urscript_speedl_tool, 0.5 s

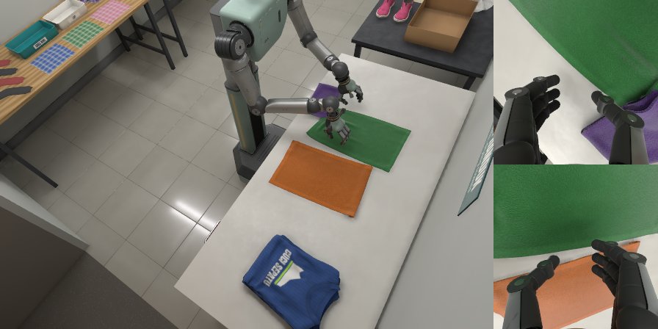R 277 1380 986, 21 97 -14, 80 -25 -55, 51, tips 0 -35 145, 23 33 147, 0 33 147, -23 33 147. L 388 1372 1228, 37 93 -4, -93 36 -9, 49, tips 0 34 145, 23 -33 147, 0 -33 146, -23 -33 147. Base. Camera 2266, -12 84 53, 99 14 0

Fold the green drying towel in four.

speedl(in_tool([-0.008, 0.054, 0.022, 0.07, 0.00, 0.00]), a=5) # right
rq_move(153) # right
set_thumb([0.000, 0.000, 0.000]) # right
set_index([0.000, 0.000, 0.000]) # right
set_middle([0.000, 0.000, 0.000]) # right
set_ring([0.000, 0.000, 0.000]) # right
speedl(in_tool([0.070, -0.057, 0.041, -0.19, 0.10, 0.58]), a=5) # left
rq_move(156) # left
set_thumb([0.000, 0.000, 0.000]) # left
set_index([0.000, 0.000, 0.000]) # left
set_middle([0.000, 0.000, 0.000]) # left
set_ring([0.000, 0.000, 0.000]) # left
set_base([0.000, 0.000, 0.000])
